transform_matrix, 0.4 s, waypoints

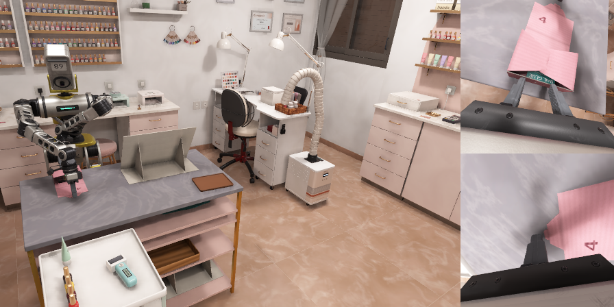R 630 -54 22, 21 1 -98, -98 -5 -21, 0. L 332 -60 47, 59 -4 -81, 11 -99 13, 49. Base. Camera 2180 -104 898, -78 47 -41, 49 87 6
right matrix: 0.051 -0.975 0.214 0.630 -0.999 -0.049 0.014 -0.054 -0.003 -0.215 -0.977 0.022; gripper: 0.000
left matrix: 0.800 0.108 0.590 0.332 0.164 -0.985 -0.043 -0.060 0.576 0.131 -0.807 0.047; gripper: 0.049
base: 0.000 0.000 0.000

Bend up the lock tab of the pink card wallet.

right matrix: 0.054 -0.975 0.217 0.631 -0.999 -0.053 0.012 -0.054 -0.001 -0.218 -0.976 0.012
left matrix: 0.805 0.112 0.582 0.331 0.166 -0.985 -0.041 -0.060 0.569 0.130 -0.812 0.044
